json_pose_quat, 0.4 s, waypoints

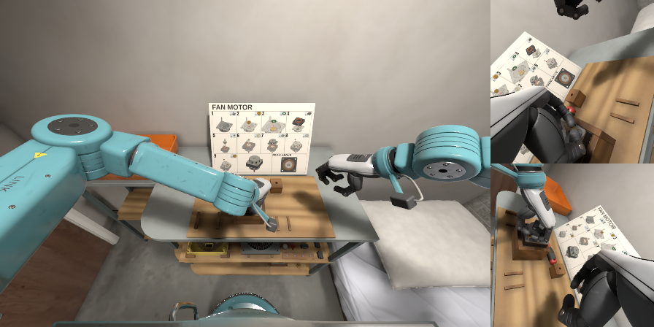R 400 -234 202, 0 0 -100, 76 64 0, 5, tips 17 32 107, 18 61 108, 7 43 74. L 398 -44 112, -1 0 -100, -87 48 0, 0, tips 18 -35 106, 19 -56 108, 6 -44 65. Base. Head 0 47. Camera 143 0 575, 68 0 -73, 0 -100 0
{"right": {"position": [0.400, -0.234, 0.202], "rotation": [0.001, 0.422, 0.907, 0.001], "gripper": 0.005, "thumb": [0.017, 0.032, 0.107], "index": [0.018, 0.061, 0.108], "middle": [0.007, 0.043, 0.074]}, "left": {"position": [0.398, -0.044, 0.112], "rotation": [0.004, 0.508, -0.861, -0.001], "gripper": 0.000, "thumb": [0.018, -0.035, 0.106], "index": [0.019, -0.056, 0.108], "middle": [0.006, -0.044, 0.065]}, "base": [0.000, 0.000, 0.000], "head": [0.000, 0.823]}

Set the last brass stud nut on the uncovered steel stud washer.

{"right": {"thumb": [0.017, 0.033, 0.107]}, "left": {"position": [0.398, -0.044, 0.108], "thumb": [0.018, -0.038, 0.104], "index": [0.020, -0.052, 0.106]}, "head": [0.002, 0.824]}
